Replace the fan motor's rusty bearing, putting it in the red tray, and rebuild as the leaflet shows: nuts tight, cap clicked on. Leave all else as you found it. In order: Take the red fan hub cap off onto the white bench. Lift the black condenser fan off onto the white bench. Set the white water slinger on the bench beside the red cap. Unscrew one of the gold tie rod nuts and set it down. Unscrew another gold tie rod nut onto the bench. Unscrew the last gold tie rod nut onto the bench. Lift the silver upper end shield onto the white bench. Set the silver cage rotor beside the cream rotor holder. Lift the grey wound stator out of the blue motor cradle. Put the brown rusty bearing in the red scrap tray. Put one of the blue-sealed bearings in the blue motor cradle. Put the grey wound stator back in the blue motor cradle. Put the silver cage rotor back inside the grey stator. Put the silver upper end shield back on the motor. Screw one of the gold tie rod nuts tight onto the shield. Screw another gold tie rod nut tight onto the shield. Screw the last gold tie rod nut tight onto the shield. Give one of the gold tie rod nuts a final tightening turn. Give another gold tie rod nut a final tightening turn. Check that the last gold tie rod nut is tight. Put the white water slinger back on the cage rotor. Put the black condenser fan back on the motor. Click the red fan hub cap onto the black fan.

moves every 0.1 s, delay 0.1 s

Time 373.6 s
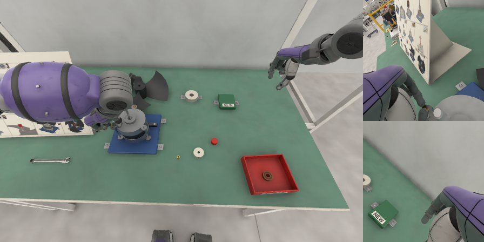C555 R578581343500600500487500599022t515521624i515573626m507543574r490540566e618536253 L442607318505600504599495487000t517465606i519445608m507457569r490459561e398541286 E504555

L500502500
hold
L500501500
L500501500
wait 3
L500501500500502500500m500499499
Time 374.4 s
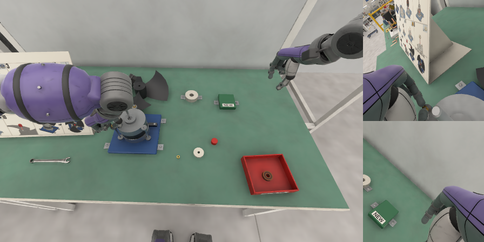C555 R578581343500600500487500599022t515521624i515573626m507543574r490540566e618536253 L443608318505600504599495487000t517465606i519445607m507457569r490459561e399541286 E504555

L500501500500508500500t501497499i501503498r500500499
L499501501500517500500i501504498m500499498r500500498
L499501502500530500500t501496499m500500498r500499498e485490487
L499501502500541499500m500500498r500499498
L499501502500548499500m500500498
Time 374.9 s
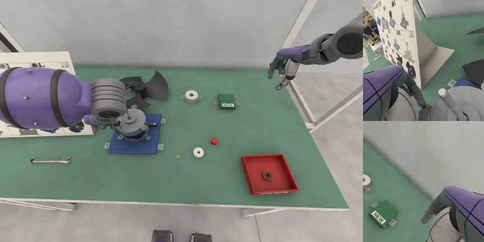C555 R578581343500600500487500599022t515521624i515573626m507543574r490540566e618536253 L442608318508600501581494442000t518466606i519445607m507456566r490458558e393538281 E504555

L499501502500549500500t500496499
L500501502501549500500e475487464
L500501502500549500500
L500501502500549500500
L501501502500549500500
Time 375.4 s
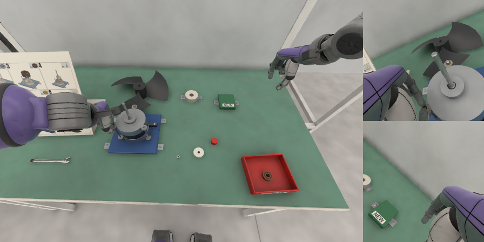C555 R578581343500600500487500599022t515521624i515573626m507543574r490540566e618536253 L442608319505600495507494400000t518465606i519445607m507456565r490458558e380532264 E504555

L501501501500547499500
L501502501500546499500
L501502501500542499500
L501501500501538500500e500494501
L501501500501536500500
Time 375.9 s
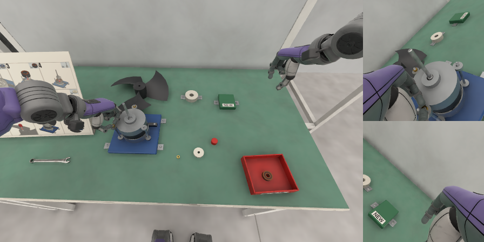C555 R578581343500600500487500599022t515521624i515573626m507543574r490540566e618536253 L443608320501600492441494419000t517465606i519445607m507456565r490458558e378529257 E504555

L501502500500535500500
L501502500500536500500
L501502500500538500500
L502502500499543499500
L502501499499547499500e515503530
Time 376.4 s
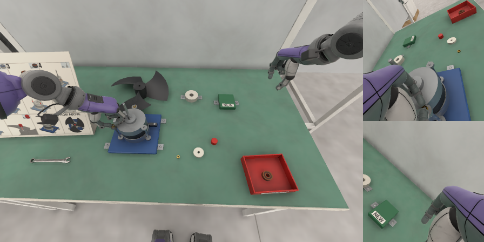C555 R578581343500600500487500599022t515521624i515573626m507543574r490540566e618536253 L443608320496600494403494474000t518465606i519445607m507456565r490458558e381529266 E504555

L502501499500548500500
L502501499500549500500
L502501498500549500500e523503534
L501502498499548500500
L501502498499550501500
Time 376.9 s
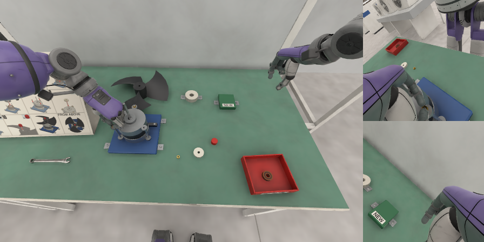C555 R578581342500600500487500599022t515521624i515573626m507543574r490540566e618536253 L444608319493600499424495564000t517465606i519445607m507456565r490458558e392530282 E504555

L500501498500548501500e525501527
L500501497500548501500
L500502498500549501500
L499502498500549501500e521497518
L499502498500549501500
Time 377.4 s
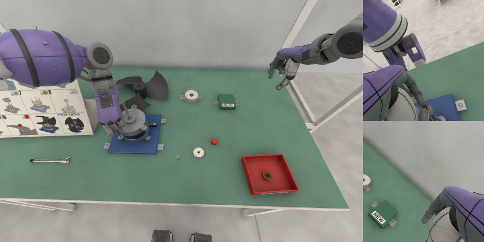C555 R578581343500600500487500599022t515521624i515573626m507543574r490540566e618536253 L444608318495600505491494599000t518465606i519445607m507456565r490458558e403530292 E504555

L498501498500549501500
L498501498499545501500e512495508
L498501499500537501500
L499501499500527500500
L499502500500513500500
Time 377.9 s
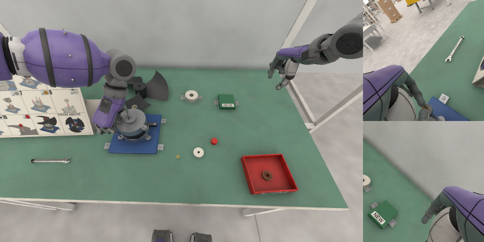C555 R578581343500600500487500599022t515521624i515573626m507543574r490540566e618536253 L444609318499600507559494581000t518466607i519445607m507456565r490458558e408528296 E504555

hold
L500501500
hold
L500500500500500500500
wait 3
L500501500t500497499i500503499
Lt500499500i500501500
L500502500500499500500t500501500i500499500
L500502500500496500500t500502500i500498500
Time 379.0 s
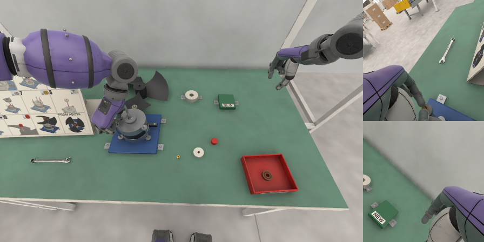C555 R578581343500600500487500599022t515521624i515573626m507543574r490540566e618536253 L444608318499600507561495579000t517466607i519445608m507456565r490458558e408528296 E504555

L501501500500478500500t500503500i500497500
L501501501500459500500t500503501i500497500
L501500502500449500500t500503500i499495500m500500502r500501501e491505493
L501500502500447500500t500500499m500501505r500501504
L501500502500447500500t500499499m500501507r500501505
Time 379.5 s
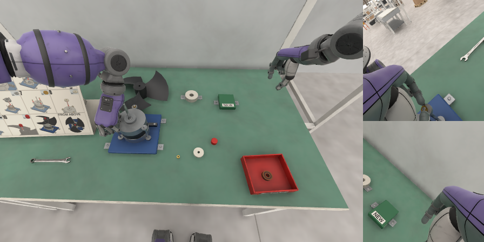C555 R578581343500600500487500599022t515521624i515573626m507543574r490540566e618536253 L444609319494600505498494600007t517470606i518439608m507456567r490459559e405531293 E504555

L500501502500446499500m500500506r500501505e478503481
L500500502500448499500r500501504
L500500502500446500500m499500502
L499500502500447500500r500500502e473498470
L499499502501447499500m500500501
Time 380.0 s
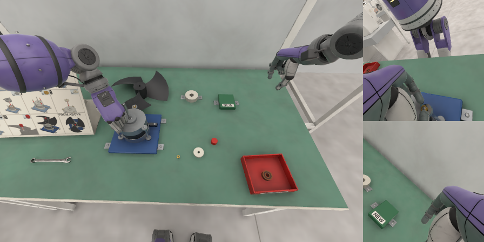C555 R578581343500600500487500599022t515521624i515573626m507543574r490540566e618536253 L444609320492600498416494555006t517468606i518438608m506457573r490460565e392532282 E504555

L498500501501448499500
L498500501501448499500
L498500501501449500500e480493466
L498500500501452500500
L499500500501456499500
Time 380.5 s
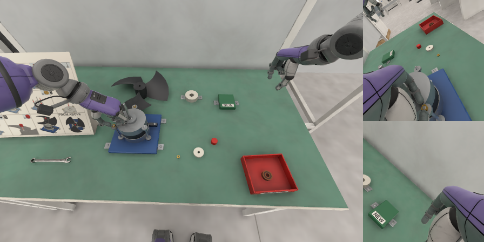C555 R578581343500600500487500599022t515521624i515573626m507543574r490540566e618536253 L443609320496600493406494467006t517468606i518438608m506456574r490460566e381529265 E504555

L499500499500461499500
L500500499500464499500
L500499499500464500500
L499500499500464500500
L499500500500464500500
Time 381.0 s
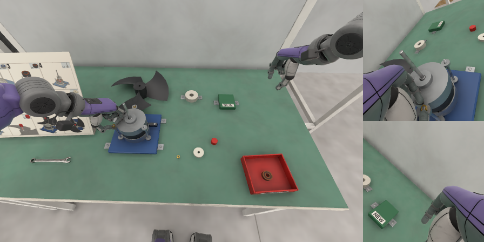C555 R578581343500600500487500599022t515521624i515573626m507543574r490540566e618536253 L443609320501600492441494419006t517468606i518438608m506456574r490460566e378530257 E504555

L498500500501461500500
L499499500501456500500
L499500500501452500500
L499500499500448500500e515509533
L500500498500447500500
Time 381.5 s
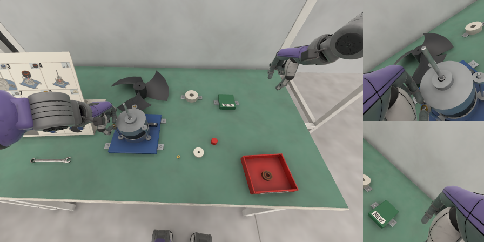C555 R578581343500600500487500599022t515521624i515573626m507543574r490540566e618536253 L442609319507600496514495401006t517468606i518438608m506456574r490460566e381533265 E504555

L500500499500446501500
L500501498499447501500e529513541
L501501497499447501500
L501500498499451501500
L501501498498460501500e522511522
